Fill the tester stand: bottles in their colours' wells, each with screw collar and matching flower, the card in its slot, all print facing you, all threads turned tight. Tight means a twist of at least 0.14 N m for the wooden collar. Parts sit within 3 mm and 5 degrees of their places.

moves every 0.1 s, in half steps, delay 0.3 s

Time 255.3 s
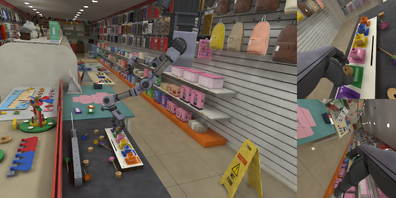C516 R460601849541582540450484585096t515488623i526605624m505606625r484606622l460602603e527552772 L454660590499600499408500540040t515480624i523426625m505426625r489460566l473462559e503574611

hold
L500500500
L502500500500502500500t500498500i500501500m500501500
L500500500500506500500t500495500i500504500m500504500
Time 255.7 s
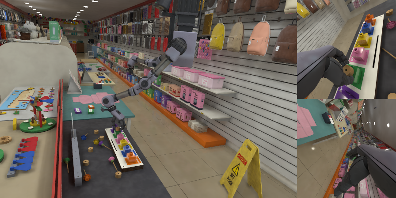C516 R461601849541582540450484585096t515488623i526605624m505606625r484606622l460602603e527552772 L455660590500600500407500536040t515480624i523426625m505426625r489460566l473462559e501573610

L500500500500508500500
L500500502500510500500t500499500i500504500m500504500
L500500500500520500500t500502500i500504500m500504500
L500502500500556500500m500504500
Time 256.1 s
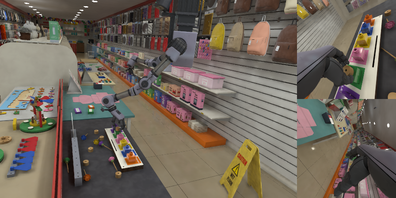C516 R461601849541582540450484585096t515488623i526605624m505606625r484606622l460602603e527552772 L455660590500600500408500539035t515478624i523428625m505428625r489460566l473462559e501573610

L500504500500590500500i500504500m500499500
L501504502500606500500t500491498i500502499m500502499
L500502502500612502500t502477494i499508498m500509497r500500497l500500498
L500500502500610502500t503466488i499513495m500515494
